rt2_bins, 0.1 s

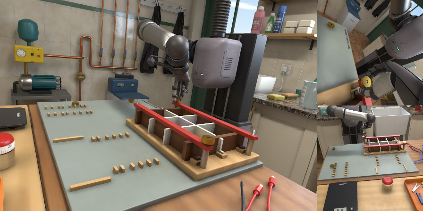R 321 105 99, -1 0 -100, -85 -53 0, 29, tips 12 18 104, 20 60 105, 5 60 105, -8 34 55. Base. Camera 807 693 261, -55 -79 -25, -83 54 12

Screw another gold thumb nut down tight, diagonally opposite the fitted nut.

0 128 128 128 129 128 169 164 128 128 128 128 128 128 128 128 128 128 128 128 128 128 128
